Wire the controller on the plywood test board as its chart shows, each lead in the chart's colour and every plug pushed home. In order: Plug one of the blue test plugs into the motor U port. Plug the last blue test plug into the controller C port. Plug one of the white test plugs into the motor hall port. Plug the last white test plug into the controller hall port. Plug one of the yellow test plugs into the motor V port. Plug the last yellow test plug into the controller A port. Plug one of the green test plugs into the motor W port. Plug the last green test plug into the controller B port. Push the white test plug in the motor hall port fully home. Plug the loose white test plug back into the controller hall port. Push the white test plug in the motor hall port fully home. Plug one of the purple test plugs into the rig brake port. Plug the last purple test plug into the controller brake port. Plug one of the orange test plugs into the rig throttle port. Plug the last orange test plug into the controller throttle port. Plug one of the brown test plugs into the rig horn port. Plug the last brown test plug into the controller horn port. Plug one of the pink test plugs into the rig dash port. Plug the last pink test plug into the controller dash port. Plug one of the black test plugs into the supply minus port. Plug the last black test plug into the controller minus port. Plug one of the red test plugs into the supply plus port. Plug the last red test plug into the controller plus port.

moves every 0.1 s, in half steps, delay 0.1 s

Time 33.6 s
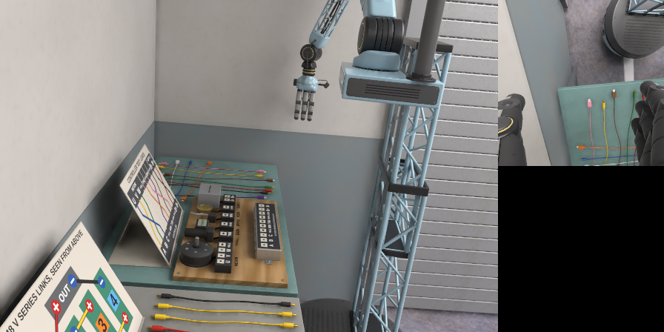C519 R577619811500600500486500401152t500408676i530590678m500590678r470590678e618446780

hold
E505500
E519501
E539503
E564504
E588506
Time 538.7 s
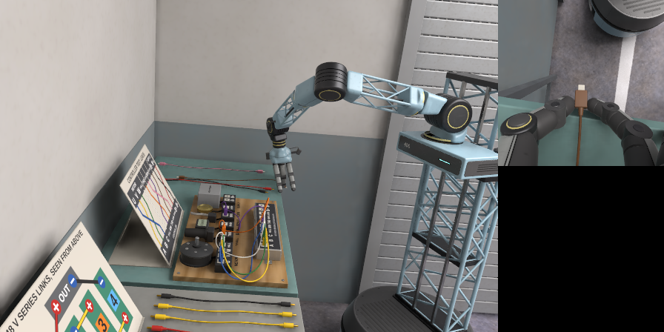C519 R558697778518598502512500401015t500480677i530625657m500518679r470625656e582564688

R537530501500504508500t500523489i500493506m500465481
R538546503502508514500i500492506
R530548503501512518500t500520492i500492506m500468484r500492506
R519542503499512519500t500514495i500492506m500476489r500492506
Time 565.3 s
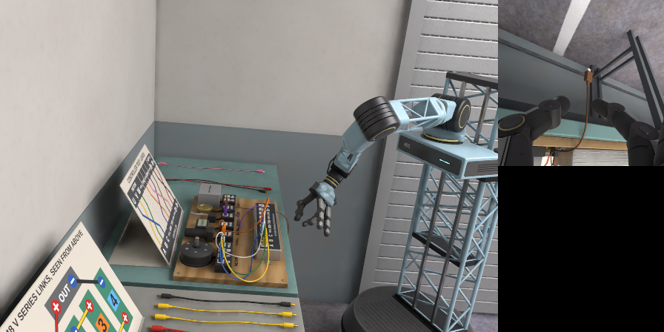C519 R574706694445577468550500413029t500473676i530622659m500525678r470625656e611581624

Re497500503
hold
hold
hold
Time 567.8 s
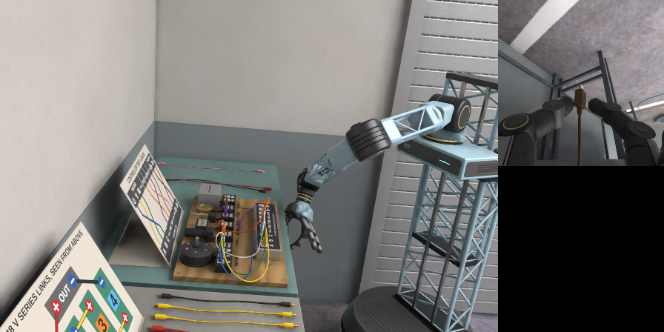C519 R561727682472583451582494443018t500478676i530624657m500520678r470625656e608600628

Rt500505500m500495500
Rt500505500m500494500
R502496501t500503498i500500501m500493497r500499501
R516484504t500511495i500494505m500480491r500496504
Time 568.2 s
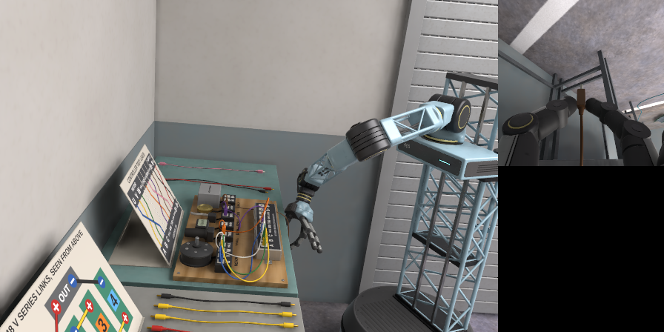C519 R561727682472583451582494443009t500483676i530625657m500516679r470625656e608600628

R530468511t500519490i500493506m500468482r500493506
R545444513500498500500t500522489i500490508m500466480r500493506e511472485
R548422510498494501500t500522490i500493505m500466481r500492506e512460482
R532398496496486499500i500496503r500492506e511442485
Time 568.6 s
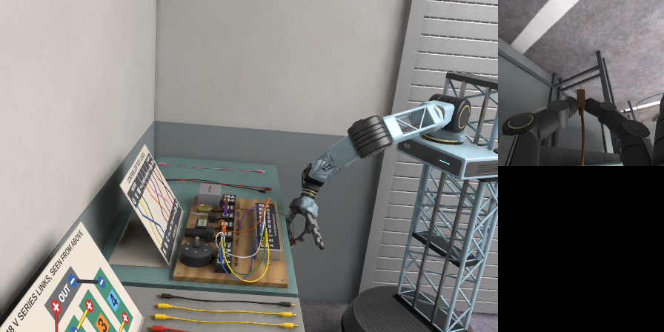C519 R567720684472583451582494443005t500485675i530614666m500513678r470619662e609596626

R508380481494478500500i500498501r500492506
R493370473494474500500r500492505
R486370471494472500500i500501499r500492505e517422487
R479372466494470500500i500503498r500492505e520426489
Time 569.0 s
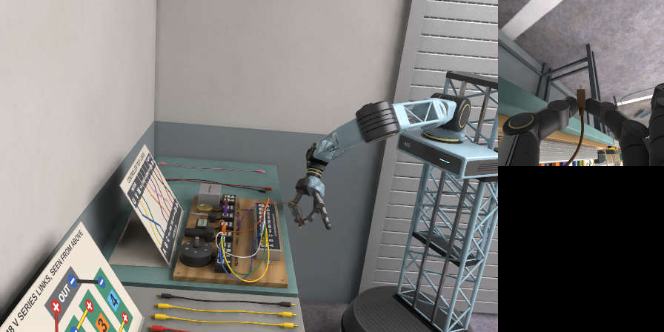C519 R571695681479581445589493455005t500485675i530605672m500514678r470610668e612580623

R471378460494470500500r500492505e519428493
R450394449492472502500r500492504e514438498
R428416436492472502500e507456504
R407442427494474500500e498474509
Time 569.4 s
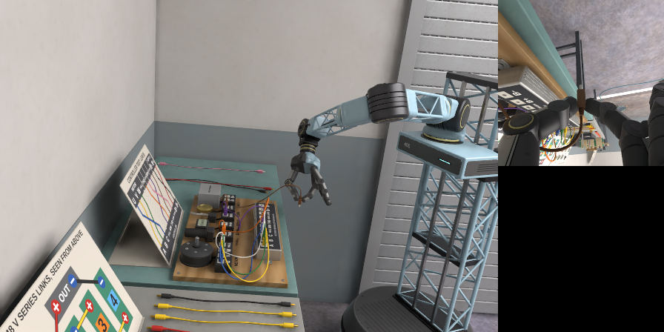C519 R564670672490579439596492474005t500485675i530605672m500514678r470600674e617566620

R395464424494476500500i500503498r500496501e486484518
R391478423494478502500e473466538
R394488426495480503500
R416512446497488503500
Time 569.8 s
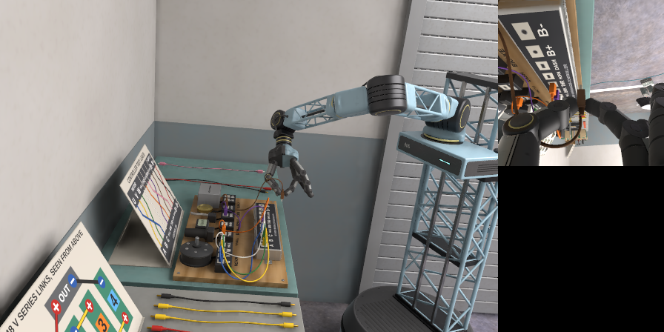C519 R543661656503576435599491493005t500485675i530605672m500514678r470595676e615560624

R445544465499494502500
R470552481
R486546493
R494526500499502502500
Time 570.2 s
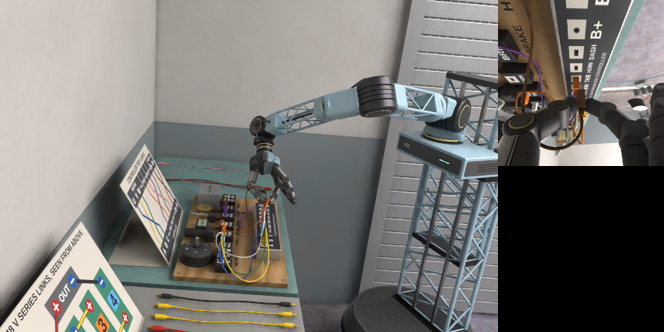C519 R530667648507576435600491501005t500485675i530605672m500514678r470594676e609565629

R498510501
hold
hold
R501506502499494498500
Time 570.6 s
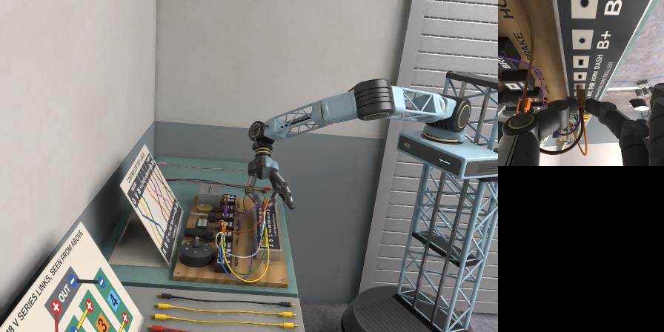C519 R529670648506575434600492500005t500485675i530605672m500514678r470594676e608567630

R500512506501488498500
R498516507501488498500
R499514504499492498500
R501512502
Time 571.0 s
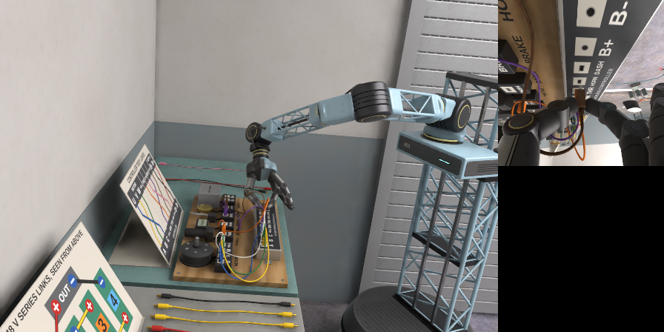C519 R529672648511576435599491506005t500485675i530605672m500514678r470594676e606569632

R500510500
R500510500
R500510500
hold
